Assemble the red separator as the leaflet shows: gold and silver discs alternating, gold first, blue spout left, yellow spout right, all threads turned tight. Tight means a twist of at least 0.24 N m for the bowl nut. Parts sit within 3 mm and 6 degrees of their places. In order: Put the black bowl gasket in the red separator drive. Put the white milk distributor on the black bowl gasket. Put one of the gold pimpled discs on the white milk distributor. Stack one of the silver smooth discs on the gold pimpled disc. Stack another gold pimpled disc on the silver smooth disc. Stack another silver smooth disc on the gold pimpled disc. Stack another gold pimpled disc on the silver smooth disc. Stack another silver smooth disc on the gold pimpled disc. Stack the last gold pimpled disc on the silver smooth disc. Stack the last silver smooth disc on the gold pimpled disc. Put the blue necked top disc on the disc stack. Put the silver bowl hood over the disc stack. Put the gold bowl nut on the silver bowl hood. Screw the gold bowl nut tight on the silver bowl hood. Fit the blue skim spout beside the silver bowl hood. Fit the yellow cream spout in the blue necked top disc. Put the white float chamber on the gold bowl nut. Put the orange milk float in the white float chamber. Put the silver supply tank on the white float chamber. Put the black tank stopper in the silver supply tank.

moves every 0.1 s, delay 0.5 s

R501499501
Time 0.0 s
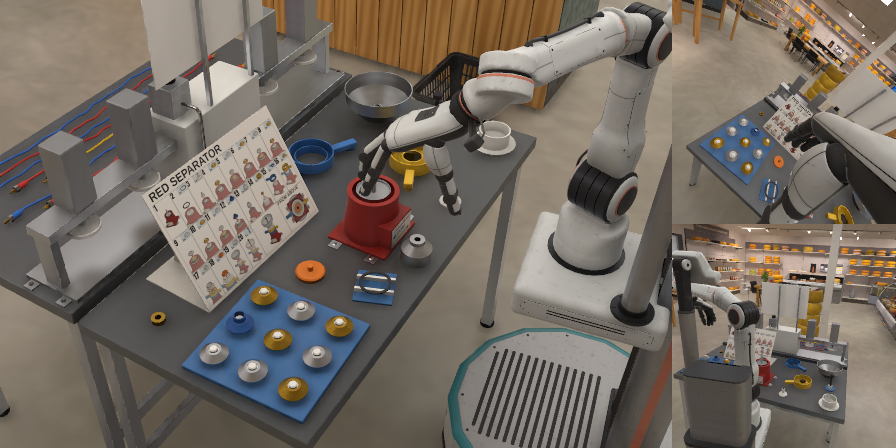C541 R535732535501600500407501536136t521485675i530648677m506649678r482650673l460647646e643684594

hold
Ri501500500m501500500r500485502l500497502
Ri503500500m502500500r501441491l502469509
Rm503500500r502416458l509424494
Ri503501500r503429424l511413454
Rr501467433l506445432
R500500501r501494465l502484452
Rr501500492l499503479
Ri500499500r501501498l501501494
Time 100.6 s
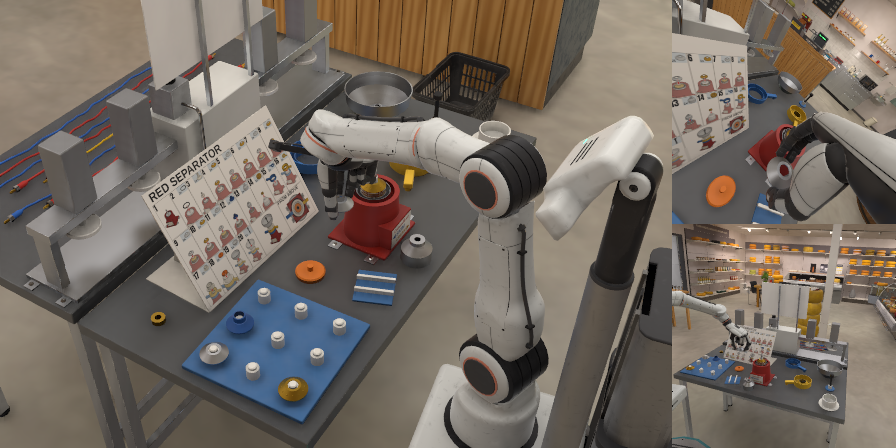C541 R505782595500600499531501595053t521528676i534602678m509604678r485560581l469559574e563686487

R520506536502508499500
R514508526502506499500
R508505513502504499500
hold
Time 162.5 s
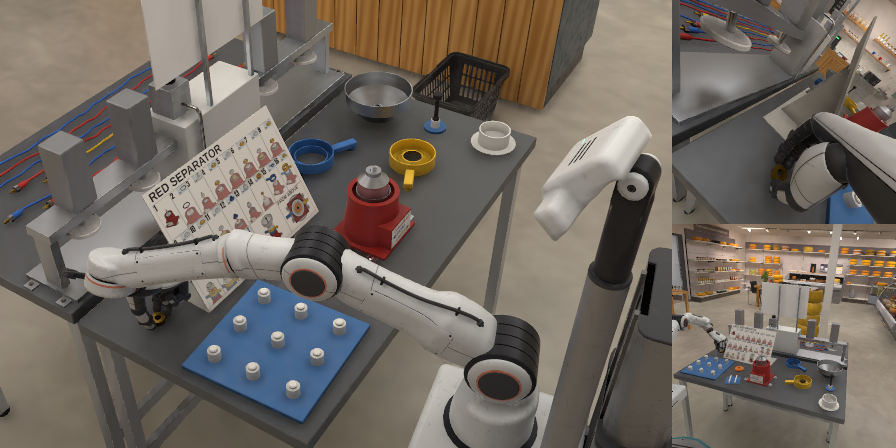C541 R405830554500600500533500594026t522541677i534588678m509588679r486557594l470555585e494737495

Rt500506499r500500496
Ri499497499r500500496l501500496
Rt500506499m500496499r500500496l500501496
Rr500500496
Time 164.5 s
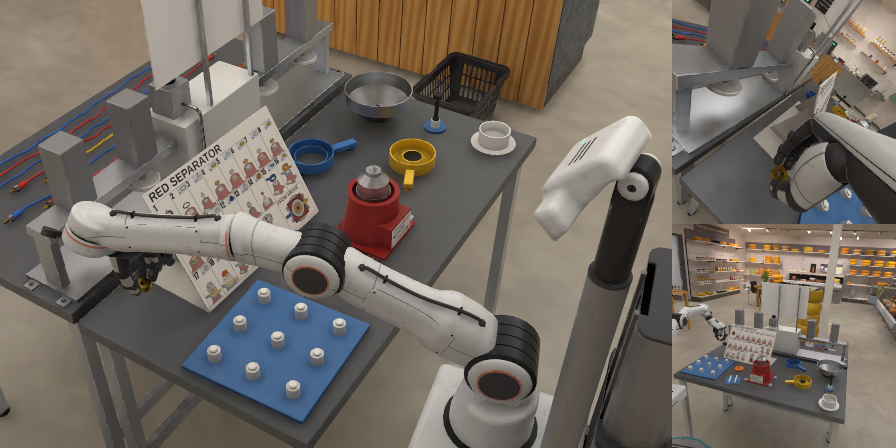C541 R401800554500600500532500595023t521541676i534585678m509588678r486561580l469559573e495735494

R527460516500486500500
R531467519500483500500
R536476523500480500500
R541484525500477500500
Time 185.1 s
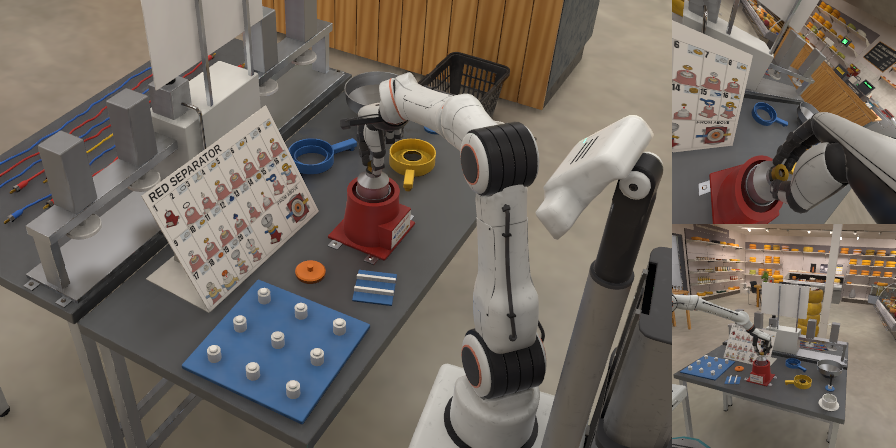C541 R523783629501600504483496598022t520541676i534583679m508585678r486561579l469559572e564689502

R499497500501537498500
R499497500501541499500
R499497499500541499500
R498497499500541499500
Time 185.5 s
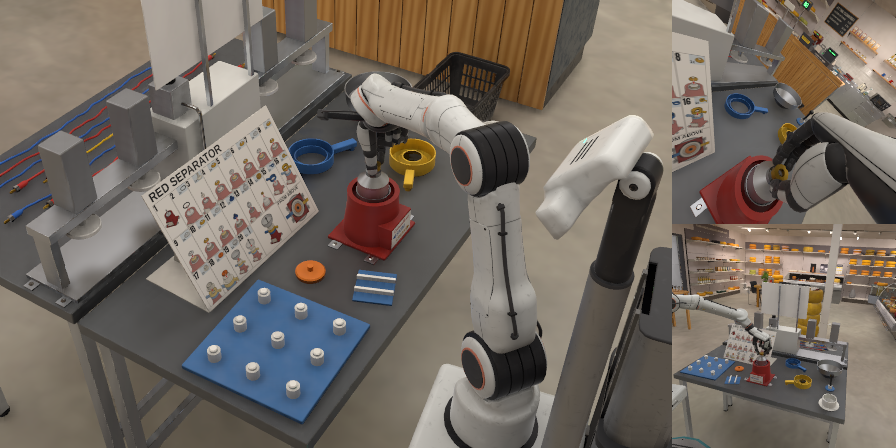C541 R523783629502600503520497598022t521541677i534583679m508585678r486561580l469559572e561690503

R498497499500539499500
R499497499499536499500
R499498499499533500500t503514496i497488496
R499498499499531500500
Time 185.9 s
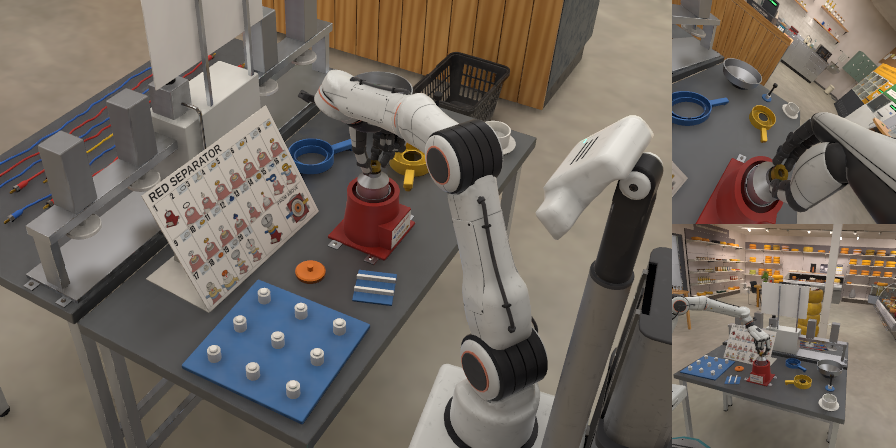C541 R524783629503600501570497572022t521541677i534583679m508585678r486561580l469559572e552695512

R498498498499522500500
hold
R498498498500502500500
hold
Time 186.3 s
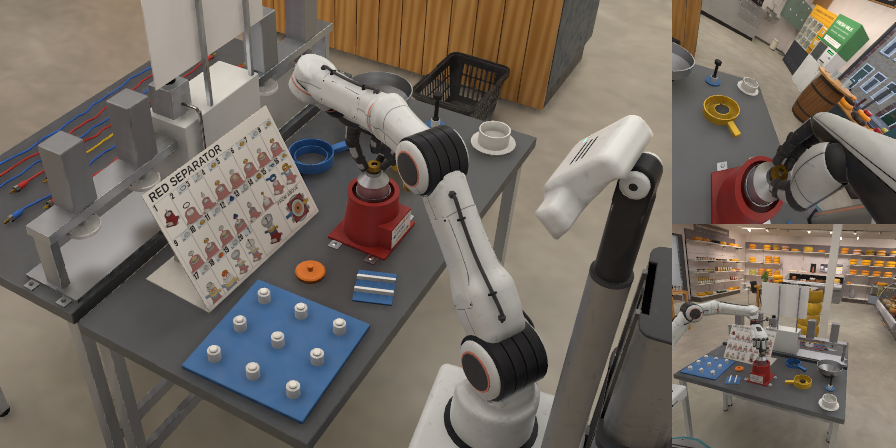C541 R524783629504600499597497522022t521542677i534583679m508586678r486561580l469559572e542707527

hold
R500499499500500500500
hold
hold
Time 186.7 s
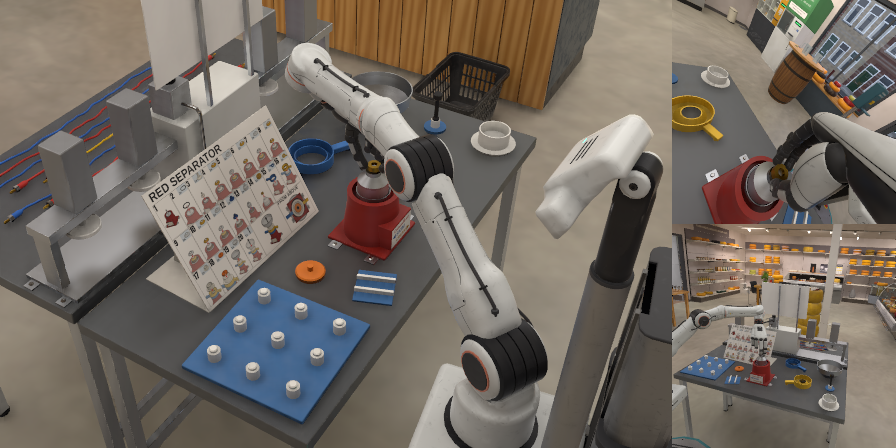C541 R524783629504600497600496497022t521542676i534584679m508586678r486561580l469559572e538719536

hold
hold
R500499499
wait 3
Rt502508498i499493498m500495498
Rt500501500i500499500m500499500
Rt500499500i500501500m500501500
R500499499t500499500i499502500m500502500r501500500l499500500
Rt500498500i499502500m500502500
Rt500498500i500502500m500502500
Rt501495500i500508499m500507500r499499502l501500502
Rt501497500i500510499r500495505l502497507
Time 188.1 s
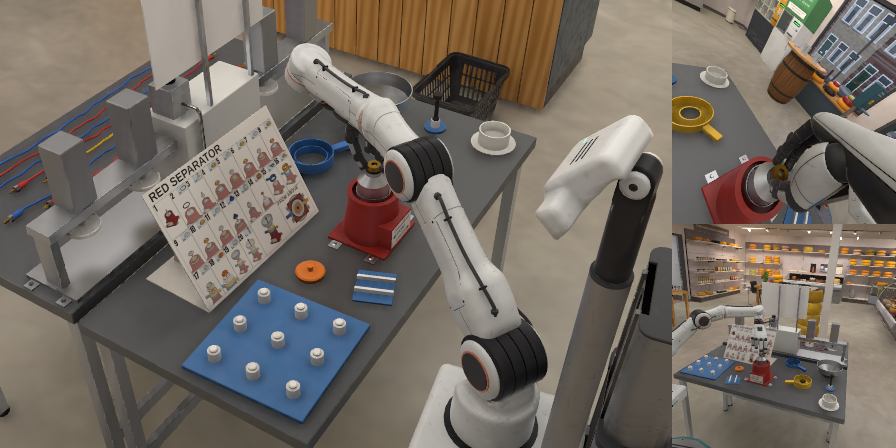C541 R524783629504600498600496497024t520540677i534584680m508587678r486561580l469559572e538719537

Rt501500500i500507499m501504500r499497509l501498505
Rt500503500r500499505l501498507
R501498499500495500500i500499500r500500503l501499506
R501497499499483501500i500499500r500500503l501499506
R499497498499473501500l500500503
R498496498500469500500r499500503l500500502
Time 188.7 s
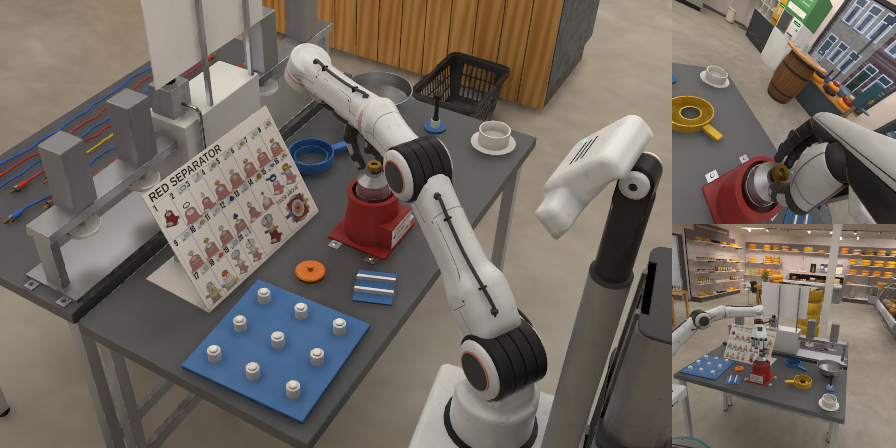C541 R524783629504600498600496497036t521536677i534592679m508594678r486559582l469558575e537719537

R498497498501466500500r500500503
R500497498501463500500r500500503
R501497498501461501500
R501498498500459501500
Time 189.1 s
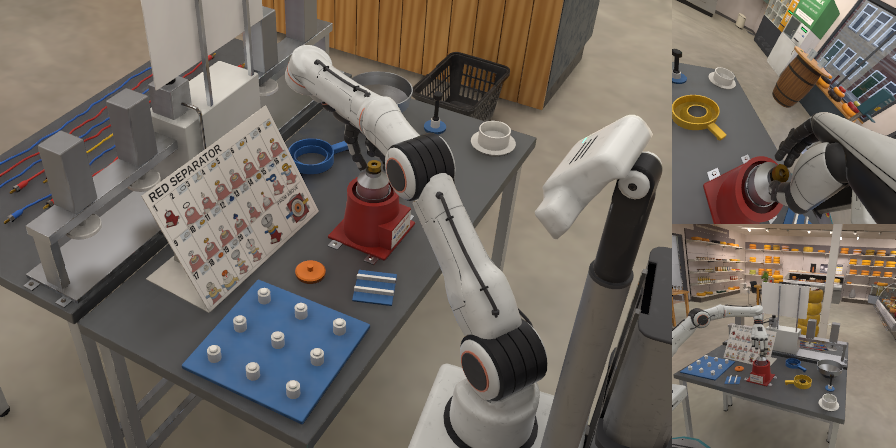C541 R524783630504600497600496508035t521538677i534594678m509594678r486557588l470556583e539715534

R500498498500457501500r500500501
R500498498501461501500
R501498498501466502500
R501499498500469502500
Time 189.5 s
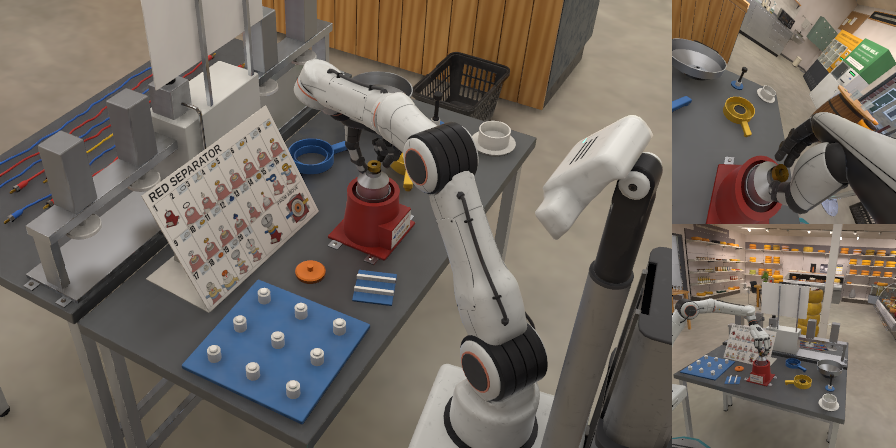C541 R523783629505600499583496556034t521538677i534594678m509594678r486557592l469556585e546701520

R501499498500471501500
R501499498501474501500
R501499499501478502500
R501499499500480502500
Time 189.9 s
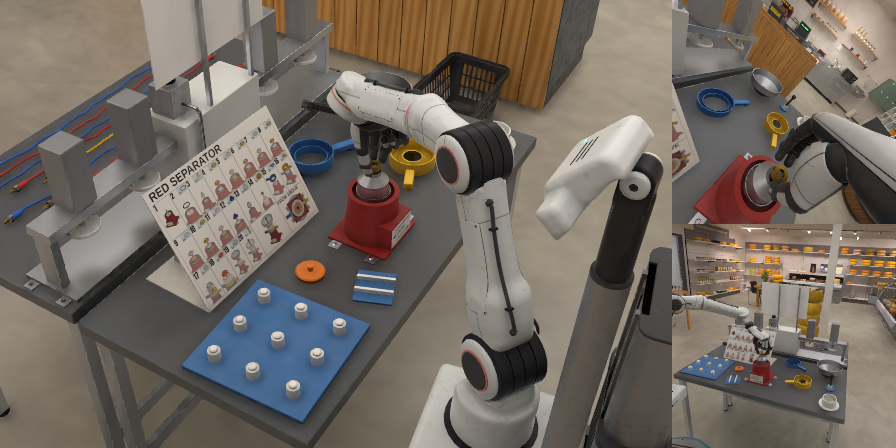C541 R523783629505600501535497594034t521538677i534594678m509594678r486557594l469556585e557692507

R501499499500481502500
R501499499500481501500
R501499499499480501500
R501499499499479502500
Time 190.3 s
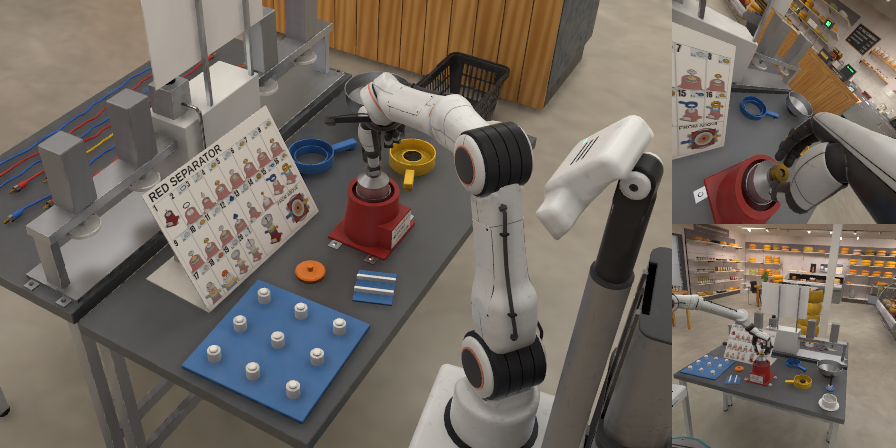C541 R523783629504600503492497600034t521538677i534594678m509594678r486557594l469556585e562689503

R501499499500479502500
R500499499500479501500
R500499500499479501500
R501500499499476502500
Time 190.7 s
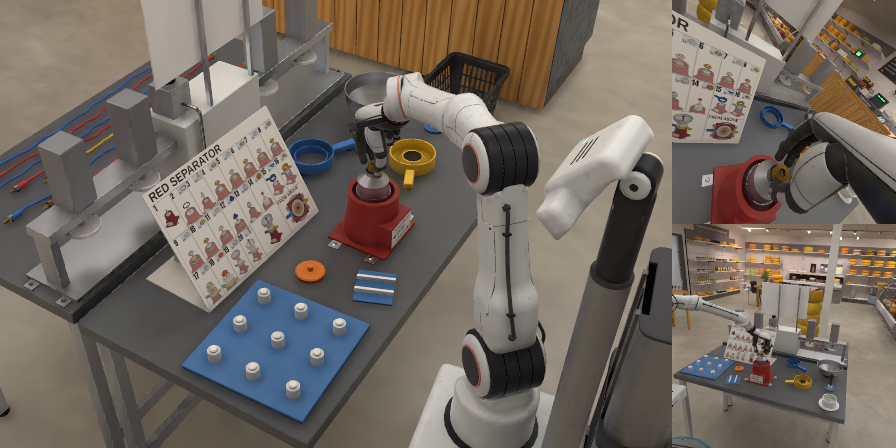C541 R523783629502600504463497593034t521538677i534594678m509594678r486557594l469556585e565689503

R501500499499472502500
R501499499499469501500
R501500499499467501500
R502500499498463501500
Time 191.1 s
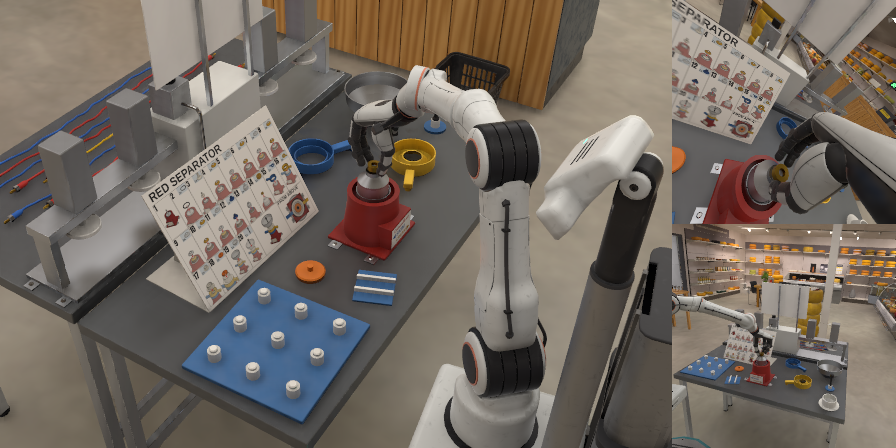C541 R523783629501600505436497577034t521538677i534594678m509594678r486557594l469556585e566690507

R501500499498461501500
R501500500498462501500
R501500499498464500500
R501500499498466500500
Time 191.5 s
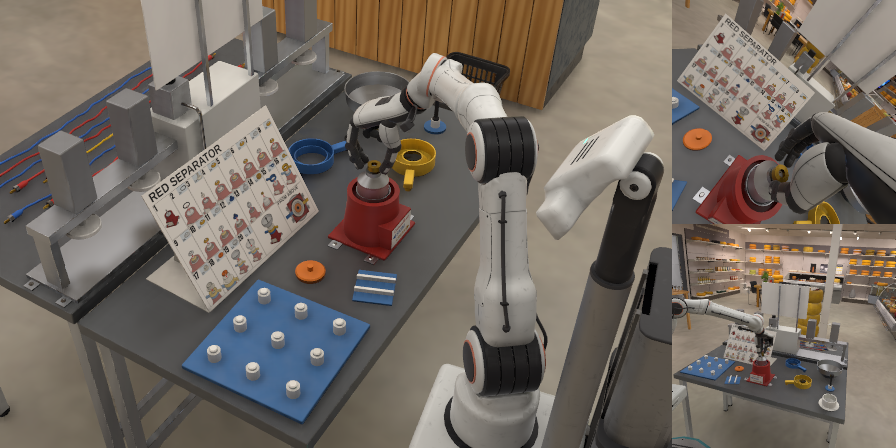C541 R523782629499600505411497545034t521538677i534594678m509594678r486557594l469556585e567695517

R500500499497474500500
R500501499497487499500
hold
hold
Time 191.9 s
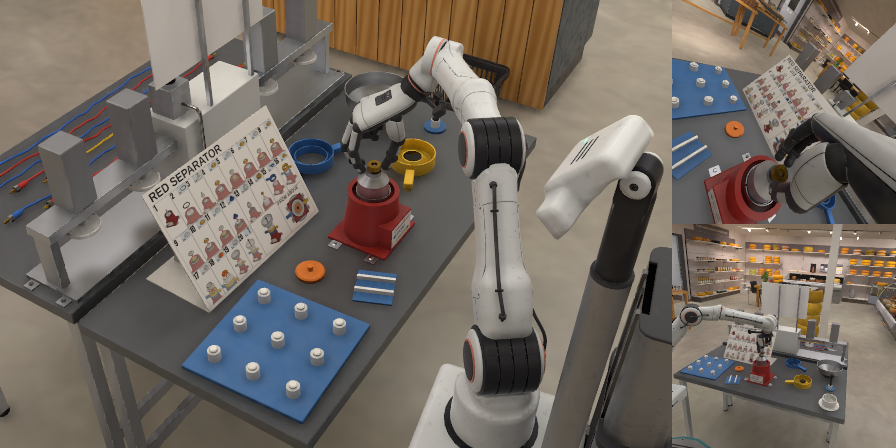C541 R523782629496600504401497489034t521538677i534594678m509594678r486557594l469556585e567707534

hold
hold
Rt500503500i500496500m500497500
Rt500505500i500494500m500494500
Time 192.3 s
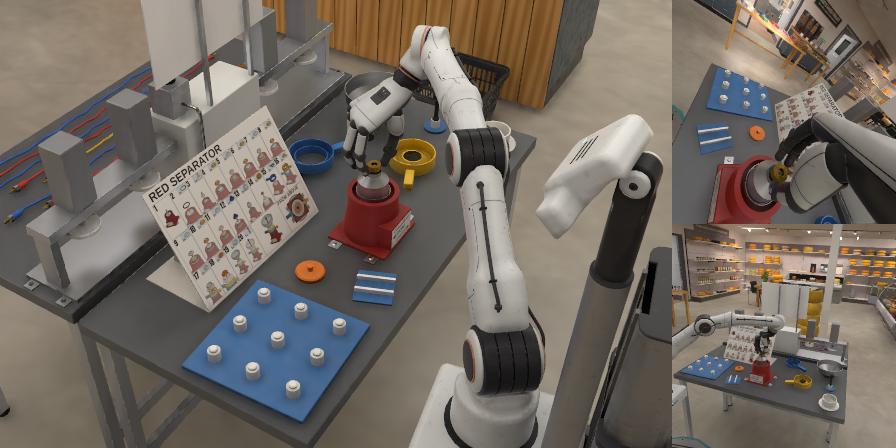C541 R523783629495600502412497453034t521538677i534594678m509594678r486557594l469556585e564720546

Rt500501500i500494500
Ri500493500m500494500
Ri500494500m500494500
Ri500493500m500494500
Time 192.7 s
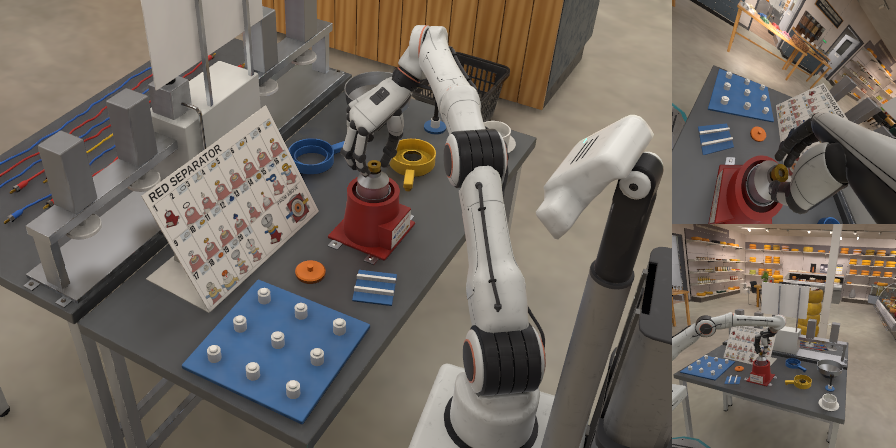C541 R523783629496600500412497453034t521538677i534594678m509594678r486557594l469556585e564721547

R500499499i500496499m500499499
Rt501508499i499497499m500497498r500500499l501500499
Rt501514497i499495498m499495497r500500496l501500496
hold
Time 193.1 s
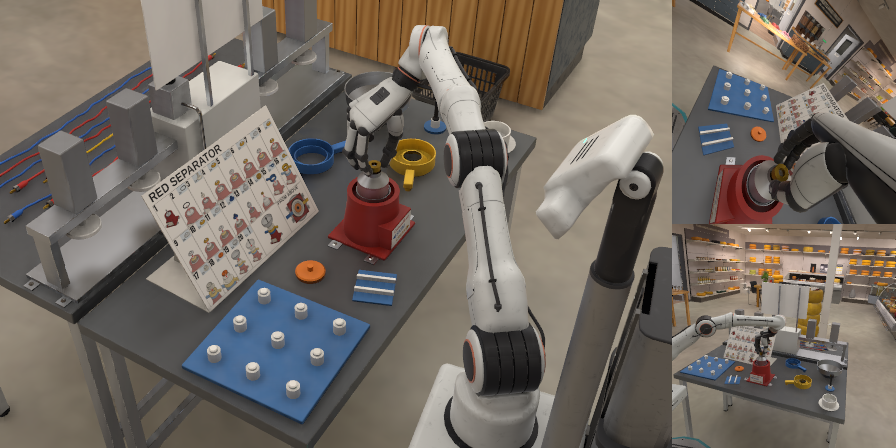C541 R523783629496600500412497453027t521539677i534587679m509588678r486557594l469556585e564721547

Rr500500496l501501496
Rm500494498r500500496l501501496
R500499499500502500500i498494498r500500496
R500499499501513500500r500501496l500501497
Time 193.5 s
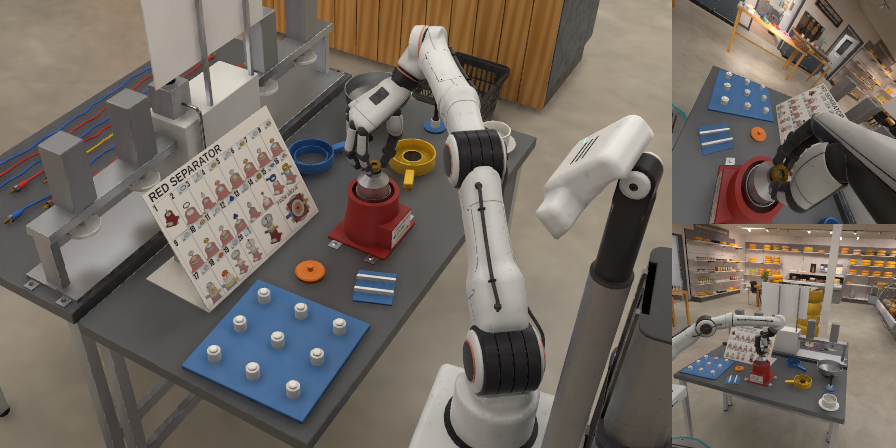C541 R523783629496600500412497453024t521539677i534583679m509586678r486557593l470556584e564721547

R500499498501525500500r499501496l500501497
R500498498501531500500t501512497r499501496l500501497
R500498499501536500500t502514496i499493497m500493497r499501496l500501497
R500498499502539500500t502516496l500501497
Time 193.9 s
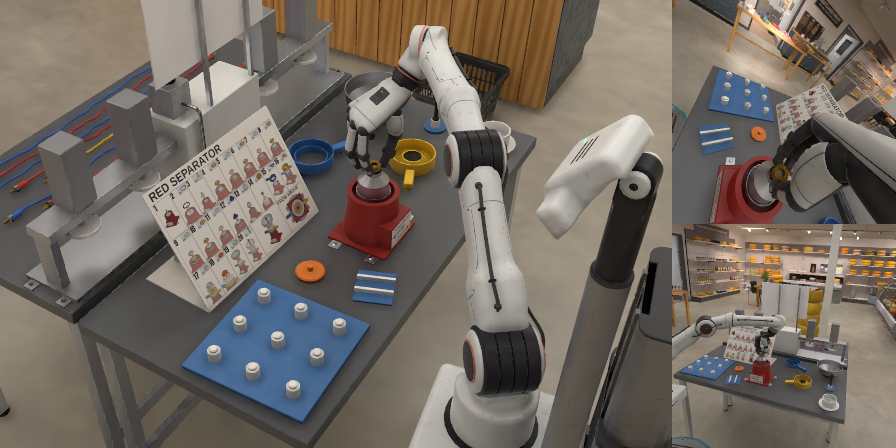C541 R523783629496600500412497453022t521541677i534583679m509585678r486557588l470557579e564721547

R500498498503540500500r500502498
R500498498503538500500i498493498r500502498l500501498
R500498498503536500500t503516496m499492497
R499498499503534500500
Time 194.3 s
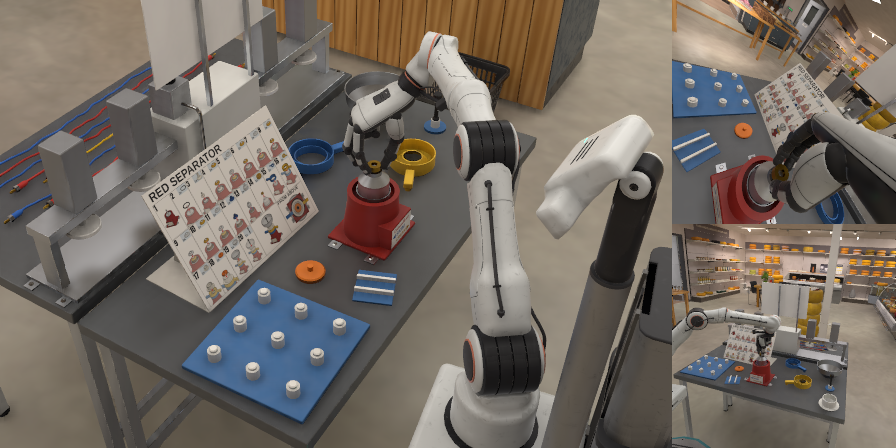C541 R523783629497600501401497489022t520540677i534583678m509585678r486558583l470558575e566710538

R499498499502529500500
R499498498502524499500
R500498498502521499500
R500498499501520499500
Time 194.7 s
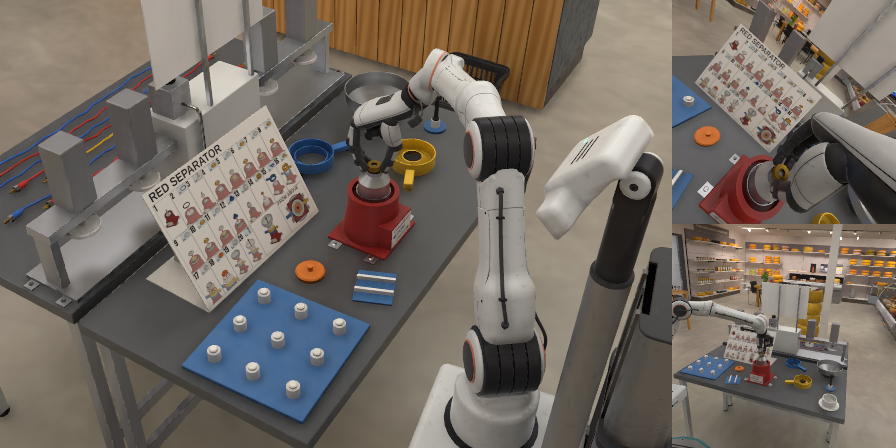C541 R523783629498600502412498547022t520541676i534583678m509586678r486560580l469559572e567697520

R500498499501521499500
R500498499501521499500
R500498499501520499500
R500497499501520498500
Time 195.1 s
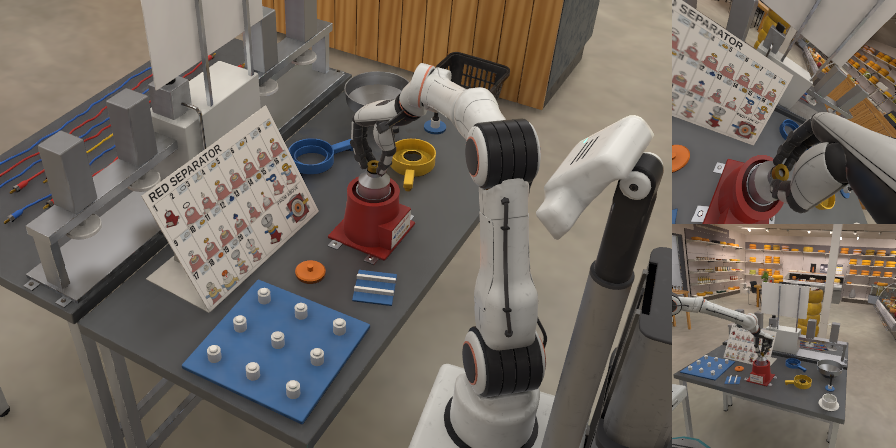C541 R523783629500600504438497578022t520541676i534583678m508586678r486560579l469559572e567691509

R500497499501520498500
R500497499501520499500
R500497499501522499500
R500497500501526498500
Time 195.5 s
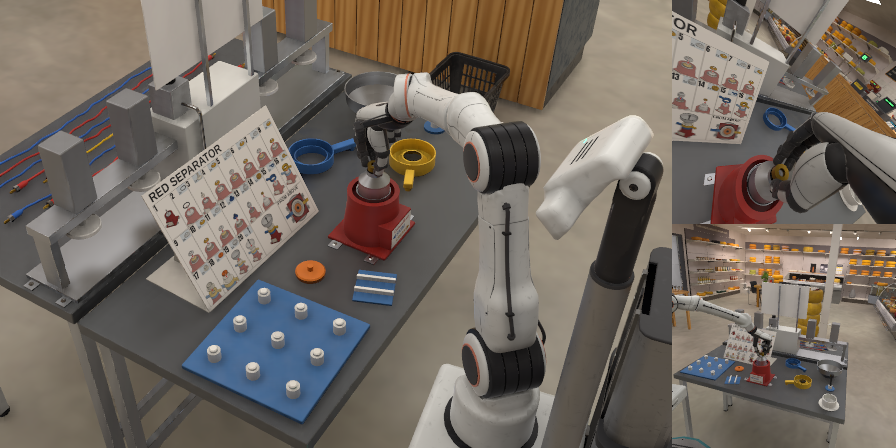C541 R523783629500600503465497594022t521541676i534584678m508586678r486560579l469559572e565689504

R500496500501529498500
R500496500501531499500
R500496500501535499500
R500496500501540499500
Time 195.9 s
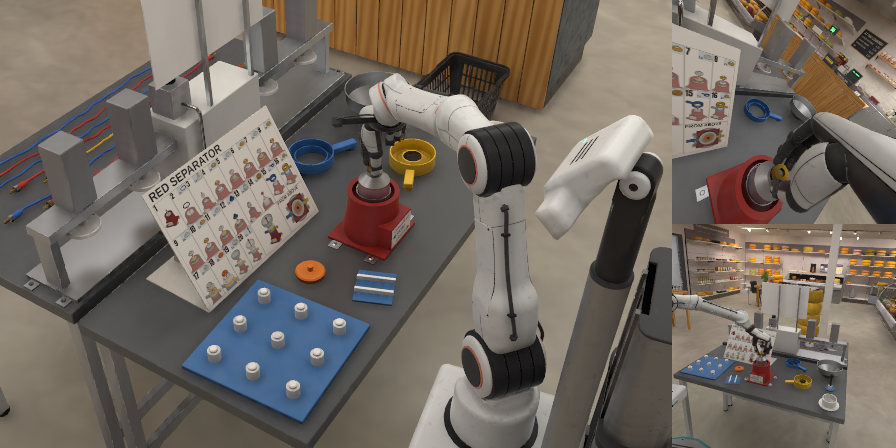C541 R523783629501600503495497600022t521542676i534584678m508586678r486560579l469559572e563689502

R499496500501542499500
R499496500500542499500
R499496499500540499500
R499496499500537499500
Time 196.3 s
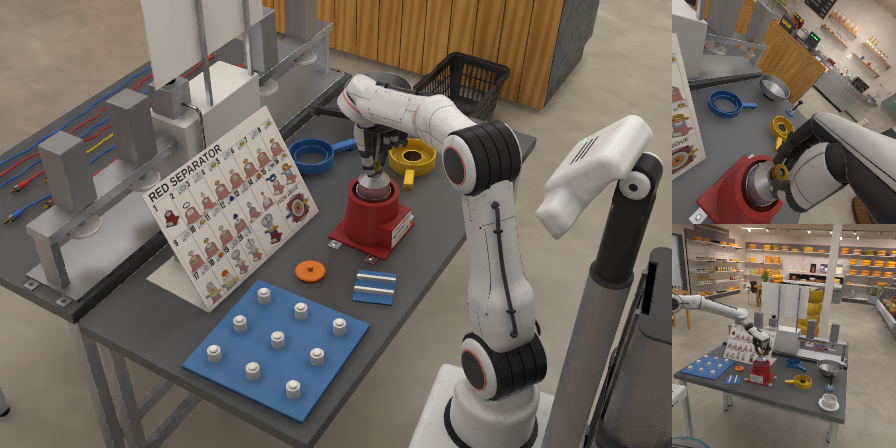C541 R523784629502600502539497592022t521541676i534584678m508586679r486560579l469559572e558691506

R500496499499534499500
R500497499499532500500t502514497i498491497m500491496r500501500
R499497498500526501500
R499497498500515501500
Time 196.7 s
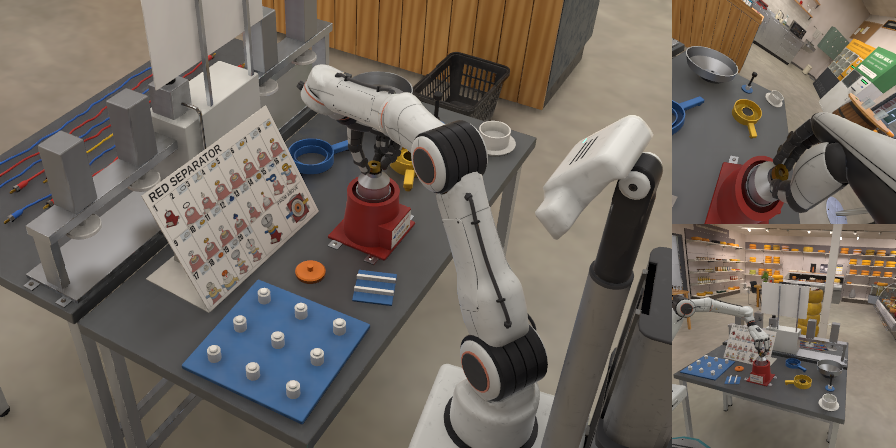C541 R524784629503600500585497552022t520541676i534584678m508586679r486560579l469559572e548699518

hold
R499497498499500500500
hold
hold
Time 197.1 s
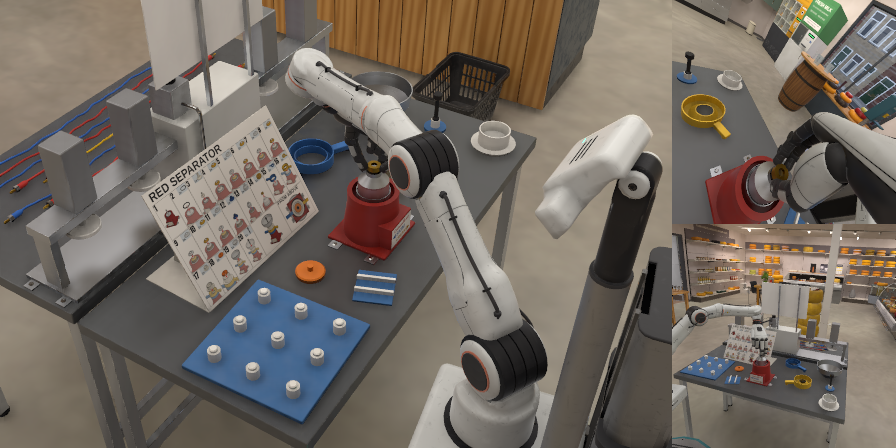C541 R524783629504600498600496505022t520542676i534584679m509586679r486560579l469559572e539714532

R501499499
hold
hold
hold
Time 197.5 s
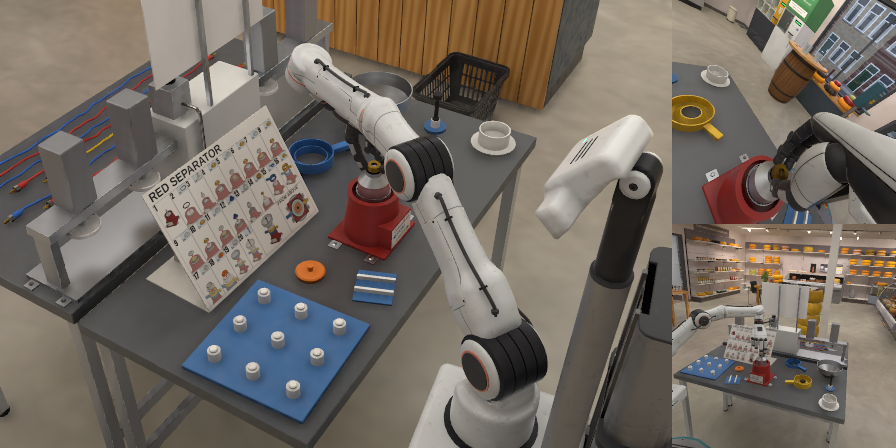C541 R524783629504600497600496497022t521542677i534585679m509587679r486561580l469559572e538719536

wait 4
Rt502511497i499492498m500492497
Rt501504499i500497499m500497499
Rt500499500i500501500m500501500
Rt500499500
Rt500498500i499502500m500502500
Rt500498500i499502500m500502500
Rt500495500i500506500m500506500r500499501l500499501
Rt501497500i500509499m500507499r500500505l501498505
Rt501500500i500507499m500504499r500498505
Ri500503500r500497509l501498508
R501499499500498500500t500502500r500499506l500499505
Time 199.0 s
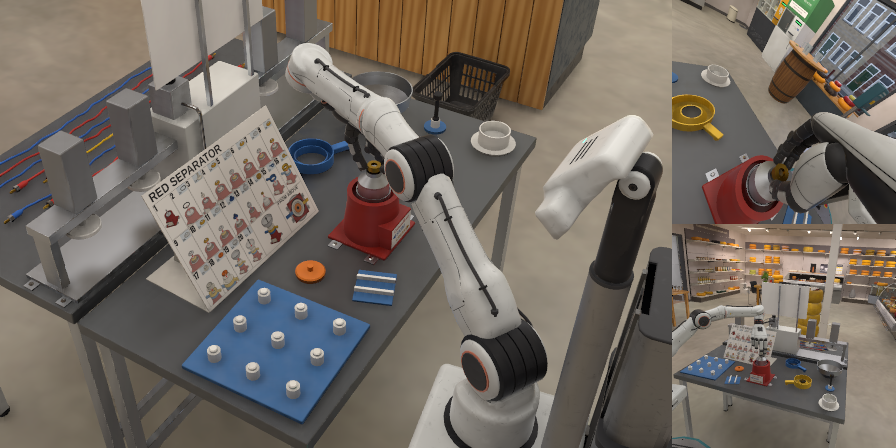C541 R524783629503600497600497497027t520539677i534587679m509589679r486561580l469559572e538719537

R501498499500487500500r499500505l500500504
R500496498500474500500t500501500r500500503l500500502
R499495497500468500500r500500503l501500502
R498496498501465500500l501500502
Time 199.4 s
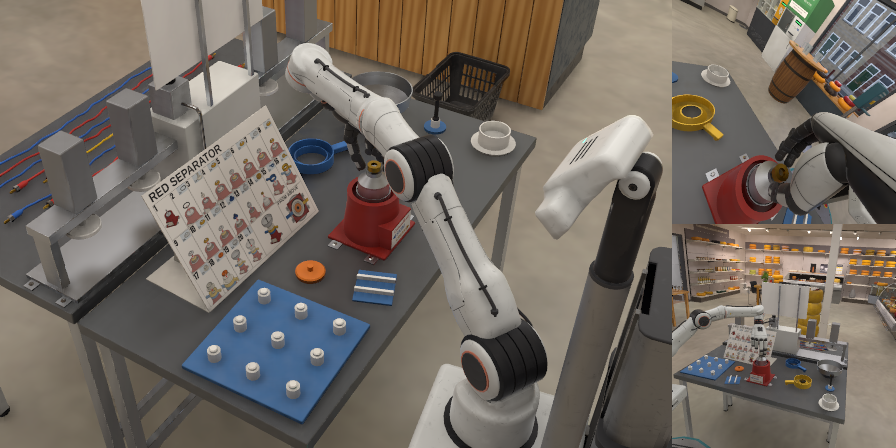C541 R524783629503600497600497497037t521537677i533595678m509595678r486559584l469557576e538719537

R499497499501462500500r500499502l501500502
R500496498500460501500l500499501
R500497498500459501500l500499501
R500497498501458501500
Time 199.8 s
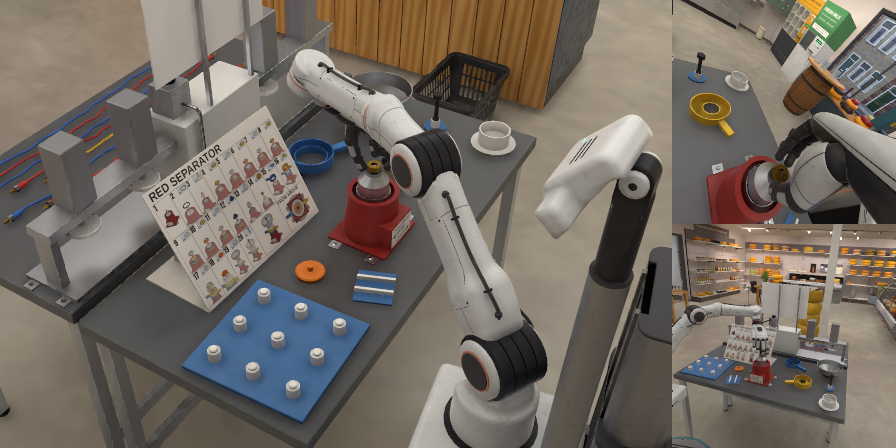C541 R524783629504600497597497523035t521538677i534595678m509595678r486558591l469557582e540712531

R501498498501460501500
R501498498501465501500
R501499498500469502500
R501499498500471502500
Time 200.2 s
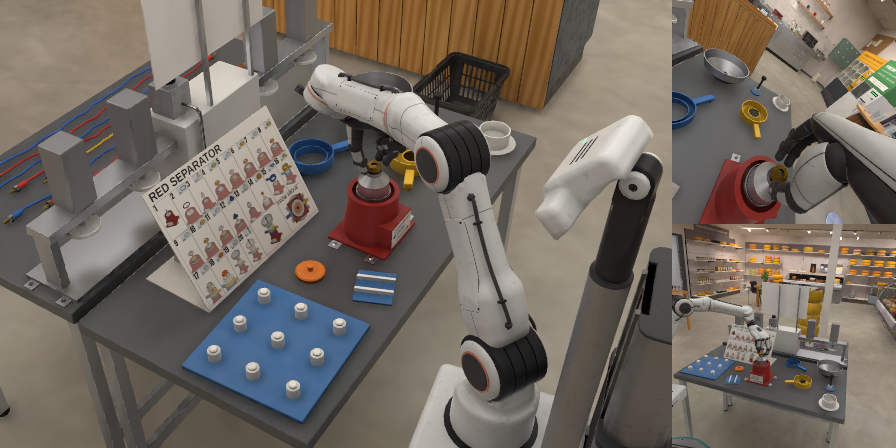C541 R523783629505600499569497573035t521539677i534595678m509595678r486557594l469556584e549698517

R501498499501475502500
R501498499501478502500
R501499498500480501500
R501498499500480501500
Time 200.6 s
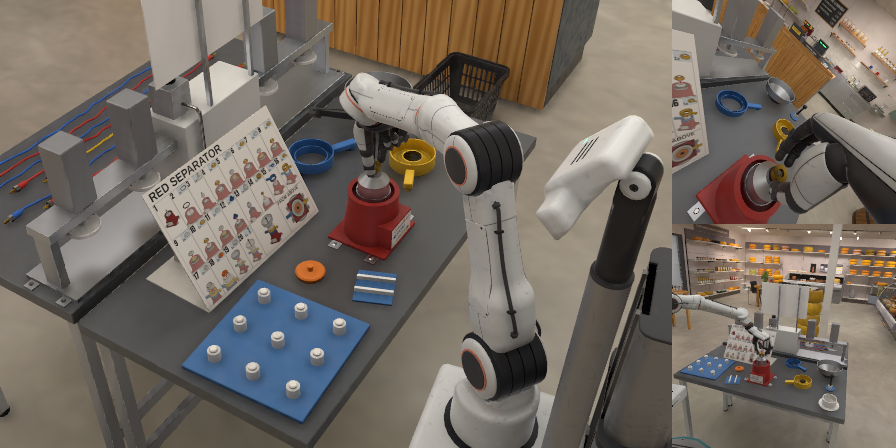C541 R523783629505600502518498598035t521539677i534595678m509595678r486557594l469556584e559691505

R500498499500480502500
R500499499499480502500
R501499499499479501500
R501499500500479501500
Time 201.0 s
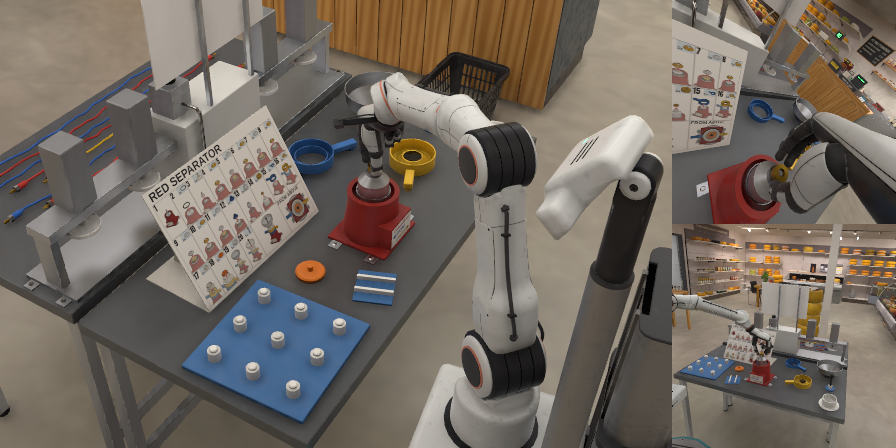C541 R523783629503600503482497598034t521539677i534595678m509595678r486557594l469556584e563689502

R500499499500479502500
R500499499499479502500
R500498499499477501500
R501499499499473501500
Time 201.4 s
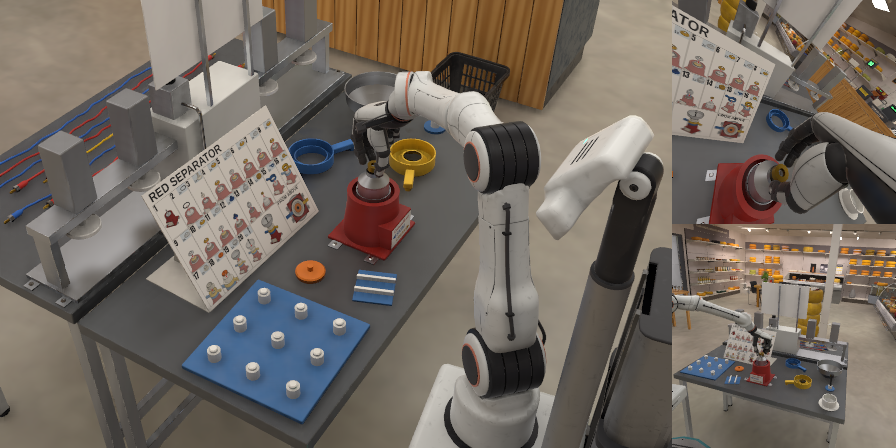C541 R523782629502600504453497588034t521539677i534595678m509595678r486557594l469556584e565689504

R501499499499469502500
R501500500499467502500
R501500499499464501500
R501499499498461500500
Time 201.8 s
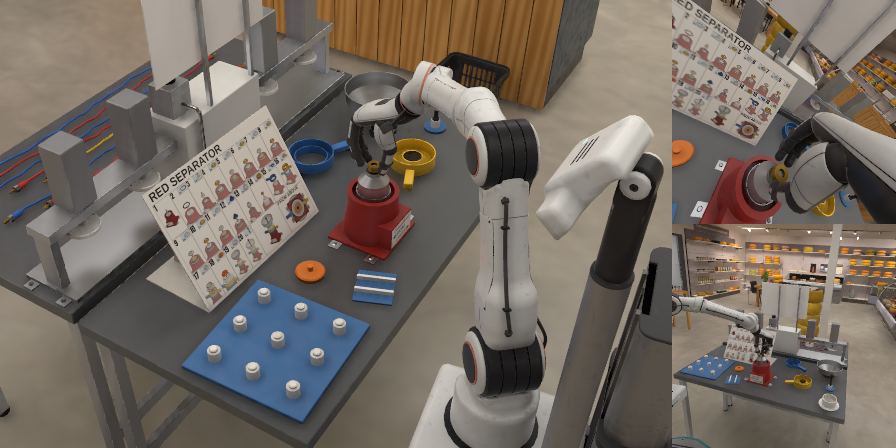C541 R523782629500600504427497569034t521539677i534595678m509595678r486557594l469556584e567691509

R501499500498461500500
R501500500497464501500
R501500499497466500500
R500500499498473500500
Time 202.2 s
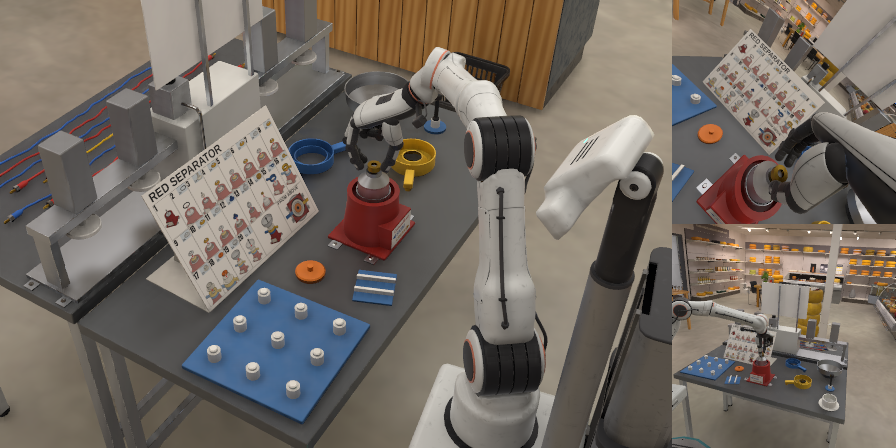C541 R523782629498600505404497527035t521539677i534595678m509595678r486557594l469556584e568697520

R499500498498486500500
hold
hold
hold
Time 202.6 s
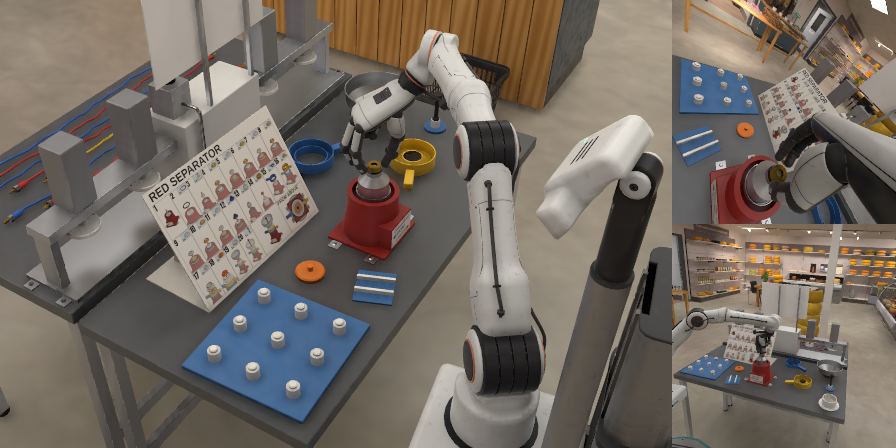C541 R523782629496600503405497470035t521538677i534595678m509595678r486557594l469556584e566710538

hold
Ri500497500m500498500
Ri500494500m500495500
Ri500494500m500495500
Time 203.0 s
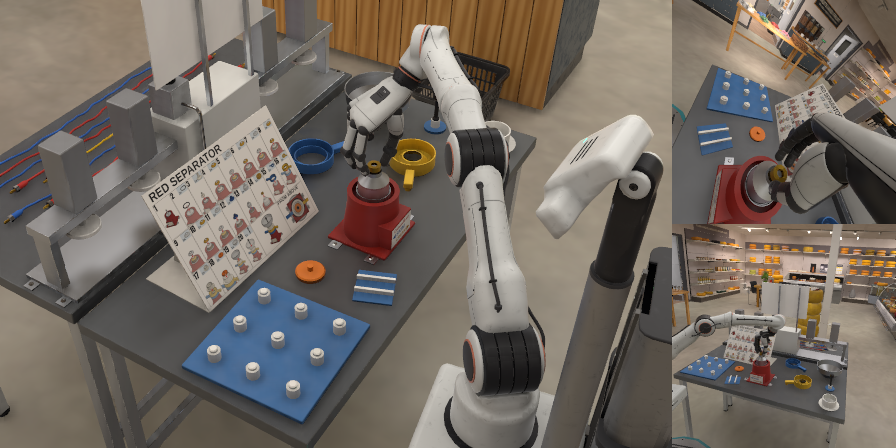C541 R523782629495600501412496453035t521538677i534595678m509595678r486557594l469556584e564720546

Ri500493500m500494500
Ri500493500m500494500
Ri500493500m500494500
Ri500493500m500494500
Rt501505499i500498499m500499499
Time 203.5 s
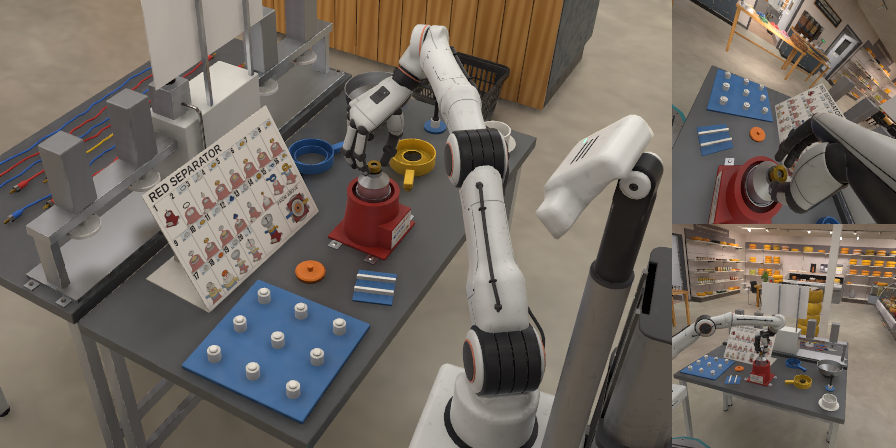C541 R523782629495600501412496453032t521538677i534592678m509593678r486557594l469556584e564720547

Rt501511498i499496498m500497498r500501497l501500498
Rt502517496i498494497m500495497r500500496l501501496
Rt501517496i498492497m500493497r500500496
Rt502517496i498491497m499492497r500500496l501501496
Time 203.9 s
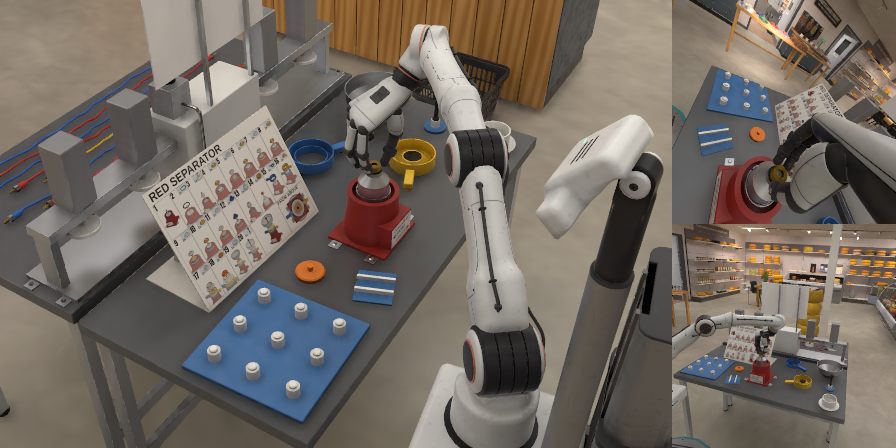C541 R523782629495600501412496453025t521538677i534584679m509586679r486557594l469556584e564721547

Rr500500496l501501497
Rr500501496l501501497
Rm500492497r500501496l500501497
hold
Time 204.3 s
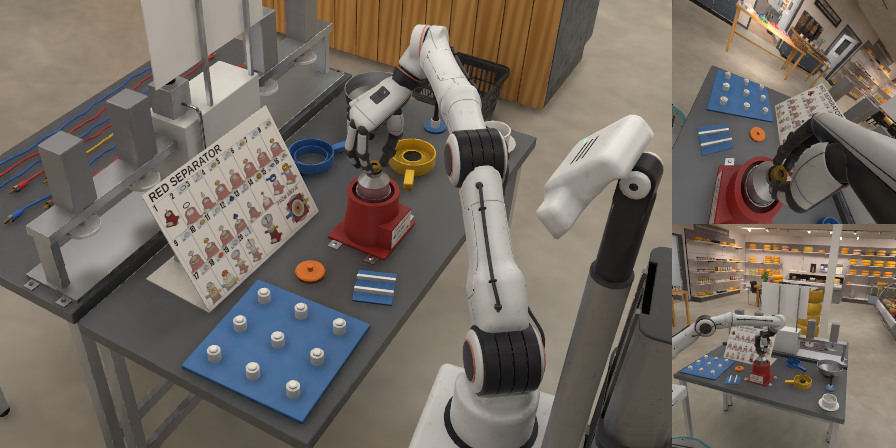C541 R523782629495600501412496453023t521540677i534583678m509585678r486557590l470556582e564721547

R500499499500510500500r499501496l500501497
R500499499500524500500
R500498499501532500500r499501497l500501497
R501498499502536500500
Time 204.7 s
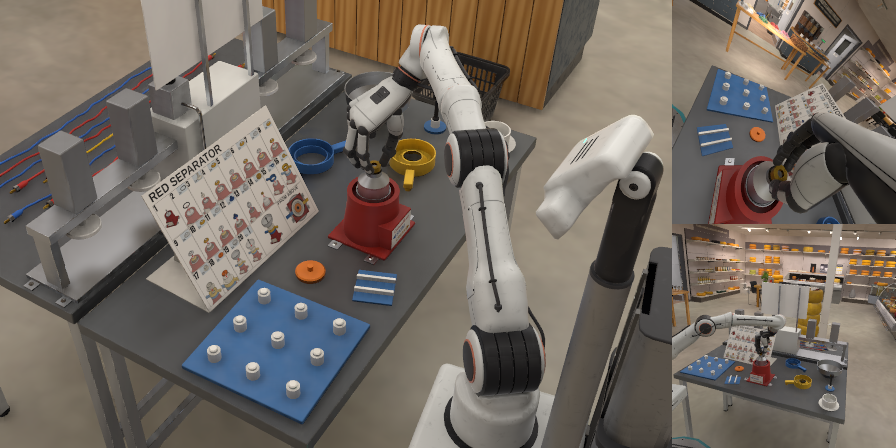C541 R523782629495600501412496453022t521540677i534583678m508585678r486557586l470557578e564721547

R501498498502539500500r500502498
R500498498502540500500
R500498498502538500500
R500498498503536500500
